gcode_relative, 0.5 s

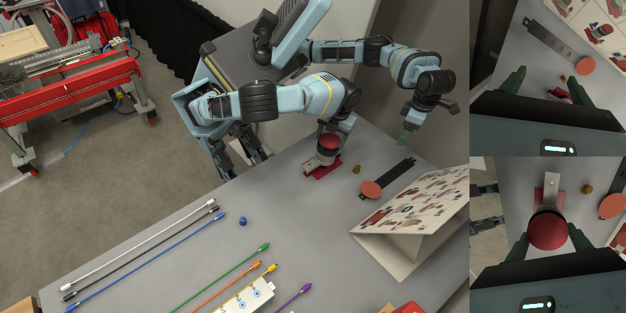R 445 24 142, 0 0 -100, 99 17 0, 74. L 623 188 180, 0 1 -100, 18 -98 -1, 82. Base. Camera 718 -681 884, -48 43 -77, 70 72 -4

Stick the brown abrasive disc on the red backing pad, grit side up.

T1 G91 G1 X-0.9 Y-0.7 Z1.9 A0.0 B0.0 C0.0 S86.1
